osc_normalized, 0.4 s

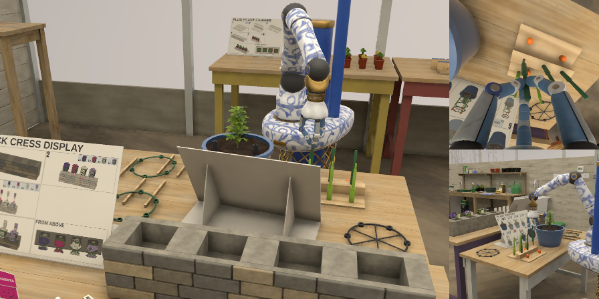R 439 273 192, 0 0 -100, -18 98 0, 4, tips 0 -6 146, 11 6 146, -10 5 146. Base. Camera 1803 856 769, -76 -53 -39, -57 82 0

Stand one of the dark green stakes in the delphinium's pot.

[-0.001, 0.000, 0.034, 0.000, 0.000, 0.000, 1.00, 0.000, 0.000, 0.000, 0.000, 0.000, 0.000, 0.000, 0.000, 0.000, 0.000, 0.000, 0.000]
